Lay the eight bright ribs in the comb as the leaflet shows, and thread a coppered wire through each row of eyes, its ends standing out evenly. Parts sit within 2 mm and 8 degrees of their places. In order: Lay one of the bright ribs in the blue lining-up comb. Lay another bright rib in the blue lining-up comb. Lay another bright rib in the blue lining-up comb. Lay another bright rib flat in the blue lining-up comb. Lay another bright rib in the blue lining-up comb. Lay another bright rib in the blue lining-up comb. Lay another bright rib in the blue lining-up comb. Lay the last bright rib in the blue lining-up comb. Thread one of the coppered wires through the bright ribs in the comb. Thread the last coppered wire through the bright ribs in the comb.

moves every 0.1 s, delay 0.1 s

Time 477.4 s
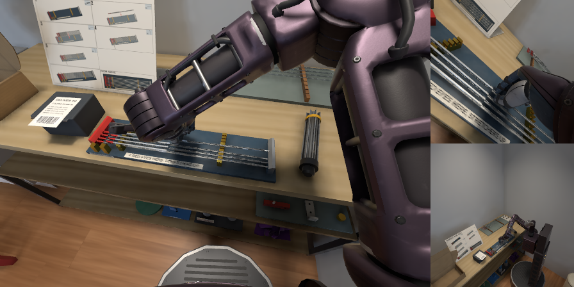C553 R475588322498600502511499599001t513531605i520545606m505545605r491534552l482533547e534513301 E502552

hold
Rt500502499i500499500
Rt501500500i499500500m500499500
Rt500498500i500502500m500502500
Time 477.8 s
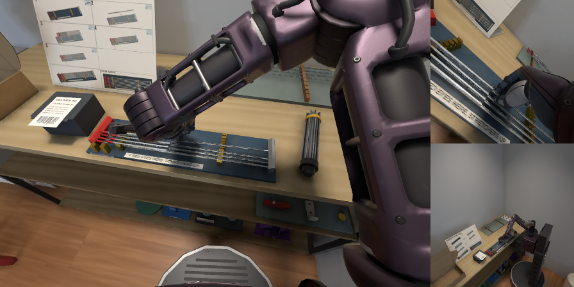C553 R475588322498600502511499599002t513531605i520546606m505545605r491534552l482533547e534513301 E502552

Rt500495500i500504500m500505500
Rt500493500i500508500m500507500r500500501l500500501
Rt500493500i500506500r500500502
Rt499493500
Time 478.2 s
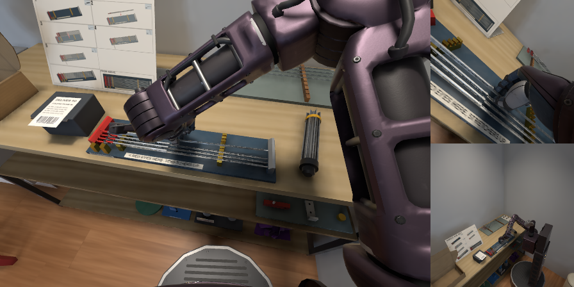C553 R475588322498600502511499599012t513527604i520552606m505551605r491534553l482533548e534513301 E502552

R499500499r500500502l500500501
Rt499498500l500500501
Rt500502500l500500501
R500496499
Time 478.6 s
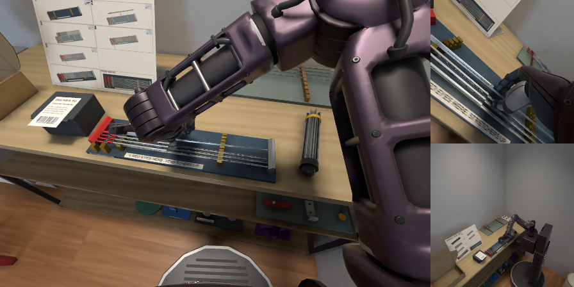C553 R475588322498600502511499599017t512523604i520553606m505552605r491534555l482533549e533513301 E502552

R500490500t500503500l501500501e500492495
R500484503e500483489
R501480507e502481488
R506478514501501500500e509486491
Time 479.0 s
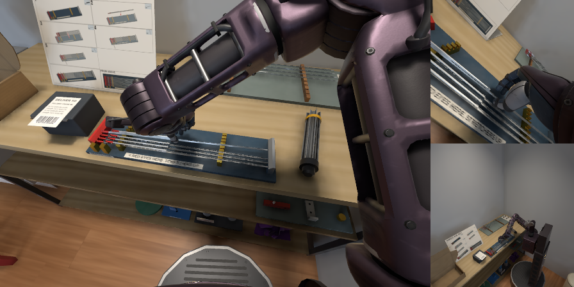C553 R475583324498600502511499599014t512526604i520553606m505552605r491534555l482533550e534508298 E502552

R513479522503501501500e518491495
R523483529506501502500
R533490534509501503500
R539495537510501504500i500499500e543510503
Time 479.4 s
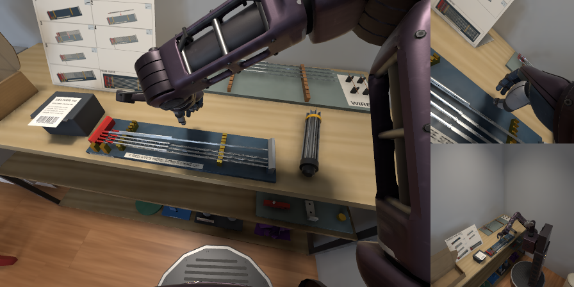C553 R484576335495599509513492599014t512526604i520553606m505552605r491534555l482533550e544506296 E502552

R541497538511501505500
R542497539512501504500
R542497539512501504500
R541497539511501504500e536514497
